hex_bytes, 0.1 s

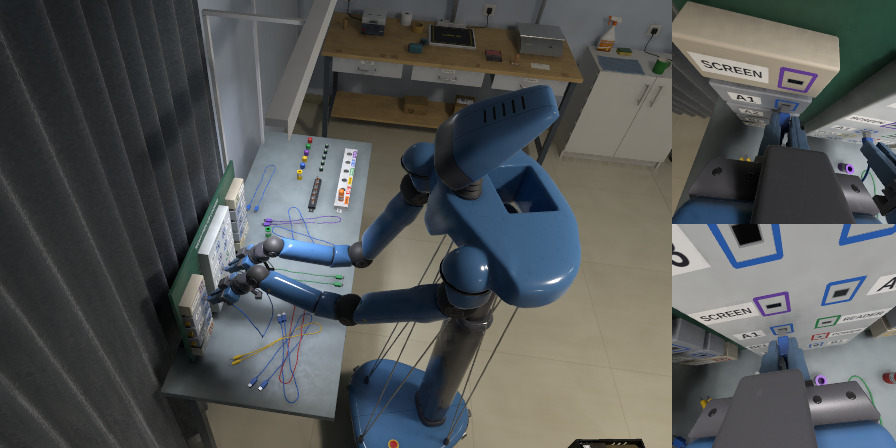R -328 1475 1212, -74 66 9, 13 0 99, 15. L -355 1416 1026, -73 68 10, 13 0 99, 15. Base. Camera 1686, 3 71 70, 100 -5 0

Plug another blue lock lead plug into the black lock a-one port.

8167FC816800800800FFF8197FF817800800800FFF800800800
